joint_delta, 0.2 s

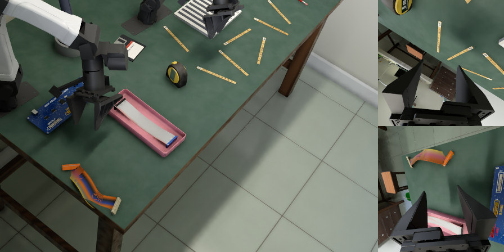R joints 39 -7 123 53 119 -62, 329 -231 109, 43 -27 -86, -90 -21 -39, 69. L joints -19 -22 129 42 69 6, 324 325 118, 58 -17 -80, -22 91 -35, 75. Camera 1007 -873 1337, -31 54 -78, 74 66 17

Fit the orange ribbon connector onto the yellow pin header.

R482489517500500407500
